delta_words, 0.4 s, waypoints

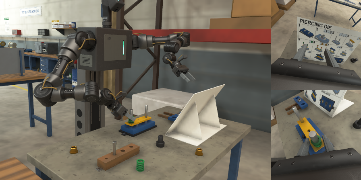R -9 418 1236, 71 63 33, 42 0 -91, 44. L 359 227 1455, 61 57 -55, -67 0 -74, 60. Camera 506, 1 21 98, 100 -4 0

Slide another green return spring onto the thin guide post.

R left 26 up 21 near 23 cw 2 L right 0
